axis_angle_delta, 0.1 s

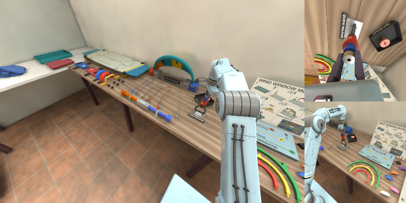R 656 260 1015, 0 0 -100, 88 48 0, 27. Base. Camera 6 234 1459, 58 44 -69, 60 -80 0

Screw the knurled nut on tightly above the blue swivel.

position: 0.0 -0.6 0.1; rotation: -0.01 0.01 -1.00 27.0; gripper: 0.0
